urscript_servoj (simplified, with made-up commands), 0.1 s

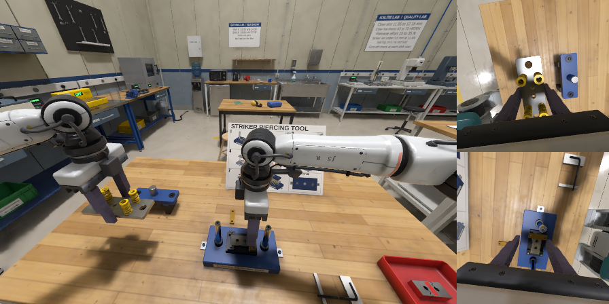R joints 99 17 -97 96 -82 86 -13, 428 -24 97, 0 -1 -100, -100 -2 0, 70. L joints 102 69 -88 111 -81 100 -45, 406 333 159, 0 0 -100, 100 2 0, 58. Torso joints 387. Base. Camera 159 10 500, 86 9 -51, 11 -99 0
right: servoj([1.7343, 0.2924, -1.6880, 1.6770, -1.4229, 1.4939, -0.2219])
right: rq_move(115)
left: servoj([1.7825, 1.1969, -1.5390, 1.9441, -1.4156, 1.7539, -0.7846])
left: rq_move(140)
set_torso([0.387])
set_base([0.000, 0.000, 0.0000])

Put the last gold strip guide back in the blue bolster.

right: servoj([1.7123, 0.1705, -1.6829, 1.4274, -1.4217, 1.5125, -0.3475])
left: servoj([1.7876, 1.1961, -1.5351, 1.9454, -1.4111, 1.7601, -0.7817])
left: rq_move(160)
set_base([0.000, 0.000, -0.0002])
